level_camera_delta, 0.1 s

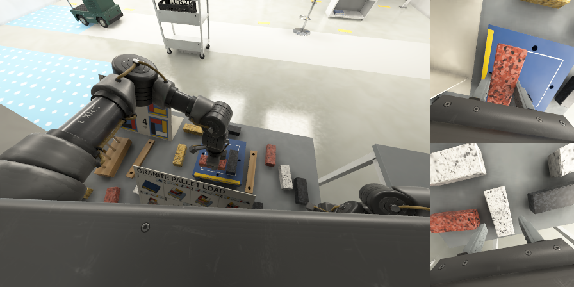R 397 658 27, 0 100 0, 26 0 97, 68. L -1 605 264, 0 100 0, 20 0 98, 45. Base. Camera 726, 0 86 52, 100 0 0

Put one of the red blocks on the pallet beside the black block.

R499518500500499500500 L499522500500500500490 B500500500
